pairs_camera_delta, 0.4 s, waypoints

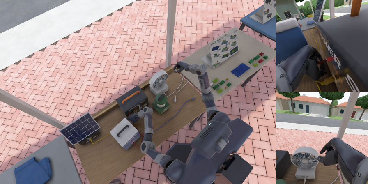R 314 -184 1278, -49 38 79, -29 -92 27, 0, tips 15 35 125, 16 58 125, 6 43 74, -10 40 66, -22 39 60. L -65 245 1480, -23 20 95, 84 -46 30, 3, tips 18 -33 107, 18 -58 108, 6 -43 74, -10 -40 66, -22 -39 59. Base. Camera 1426, -13 -48 -87

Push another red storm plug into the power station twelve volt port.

R: position x=+0 y=+0 z=+0 grip=+1 thumb thumb_x=+0 thumb_y=+0 thumb_z=+0 index index_x=+0 index_y=+0 index_z=+0 middle middle_x=+0 middle_y=+0 middle_z=+0 ring ring_x=+0 ring_y=+0 ring_z=+0 little little_x=+0 little_y=+0 little_z=-1 | L: position x=+0 y=+0 z=+0 rotation rx=+0.0 ry=+0.2 rz=-0.1 grip=-2 thumb thumb_x=+0 thumb_y=-4 thumb_z=-3 index index_x=+1 index_y=+4 index_z=-2 middle middle_x=+0 middle_y=+0 middle_z=-6 ring ring_x=+0 ring_y=+0 ring_z=-5 little little_x=+1 little_y=-1 little_z=-5 | base forward=+0 left=+0 turn_left=+0.0
